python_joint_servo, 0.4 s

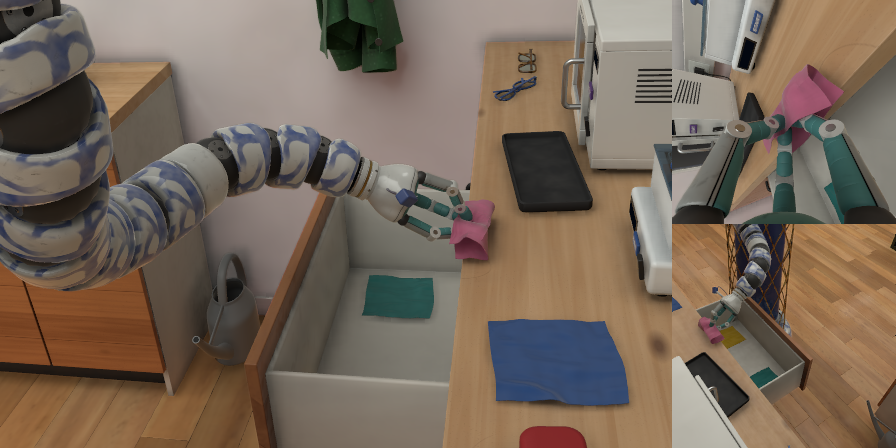R joints -19 2 -17 22 -90 -21 -104, 713 -67 939, 71 -53 -47, -30 37 -88, 3, tips 0 -5 145, 10 7 147, -9 6 147. Torso joints 783. Camera -9 -840 1557, 47 73 -50, 81 -58 -8
arm.servo_j([-0.328, 0.039, -0.298, 0.378, -1.577, -0.372, -1.811])
arm.gripper.move(0.003)
arm.move_thumb(0.000, -0.005, 0.145)
arm.move_index(0.010, 0.007, 0.147)
arm.move_middle(-0.009, 0.006, 0.147)
torso.move(0.783)

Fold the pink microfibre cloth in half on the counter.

arm.servo_j([-0.312, 0.021, -0.306, 0.395, -1.553, -0.335, -1.891])
arm.gripper.move(0.000)
arm.move_thumb(0.000, -0.002, 0.144)
arm.move_index(0.008, 0.005, 0.146)
arm.move_middle(-0.009, 0.005, 0.146)
